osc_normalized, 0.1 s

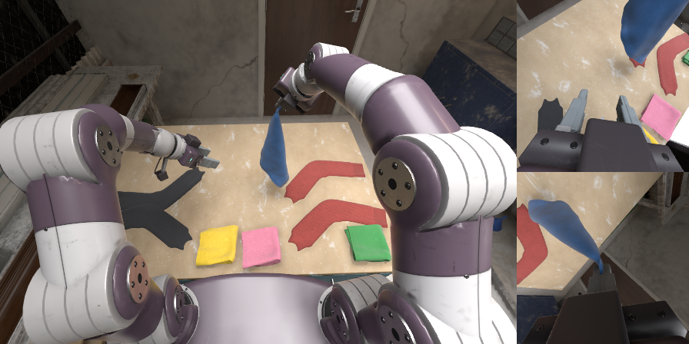R 544 -65 1228, 58 25 -77, 34 79 51, 3. L 487 155 1066, 39 -52 -76, -80 -60 0, 50. Base. Head 0 52. Camera 17 0 1596, 62 0 -79, 0 -100 0

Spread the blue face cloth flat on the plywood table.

[-0.004, 0.000, 0.000, -0.009, -0.003, 0.000, 0.99, 0.000, 0.000, 0.000, 0.000, 0.000, 0.000, -0.06, 0.000, 0.000, 0.000, 0.000, 0.000]
